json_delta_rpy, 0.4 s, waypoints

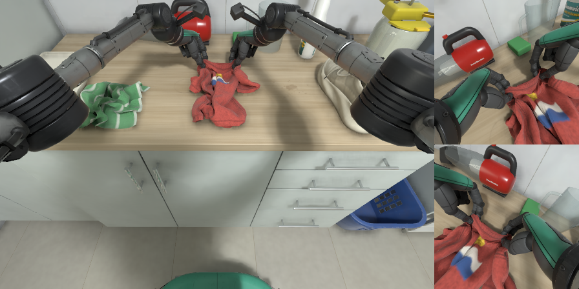R 742 -56 911, -5 33 -94, 99 15 0, 0, tips 16 43 122, 24 57 125, 6 55 124, -10 42 58, -22 41 52. L 741 49 912, -5 -34 -94, -99 14 0, 0, tips 18 -44 123, 23 -61 124, 6 -55 125, -10 -42 58, -22 -41 53. Base. Head 0 46. Camera 132 0 1291, 60 0 -80, 0 -100 0

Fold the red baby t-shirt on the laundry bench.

{"right": {"position": {"x": 0.0, "y": -2.0, "z": 4.0}, "grip": 0.24, "thumb": {"thumb_x": -1.4, "thumb_y": -15.3, "thumb_z": 2.2}, "index": {"index_x": 0.0, "index_y": 8.5, "index_z": 0.0}, "middle": {"middle_x": 0.2, "middle_y": 11.1, "middle_z": 1.7}, "ring": {"ring_x": -0.2, "ring_y": -0.8, "ring_z": 5.7}, "little": {"little_x": 0.6, "little_y": -2.0, "little_z": 4.9}}, "left": {"position": {"x": 0.0, "y": 2.0, "z": 4.0}, "rotation": {"roll": 0.0, "pitch": -0.2, "yaw": 0.2}, "grip": 0.24, "thumb": {"thumb_x": -2.8, "thumb_y": 16.3, "thumb_z": 1.5}, "index": {"index_x": 0.0, "index_y": -4.3, "index_z": 1.6}, "middle": {"middle_x": 1.0, "middle_y": -11.4, "middle_z": 0.4}, "ring": {"ring_x": 0.1, "ring_y": 1.4, "ring_z": 6.6}, "little": {"little_x": 0.5, "little_y": 1.5, "little_z": 6.1}}, "base": {"forward": -0.3, "left": -0.5, "turn_left": -0.1}, "head": {"pan": 0.4, "tilt": -0.1}}
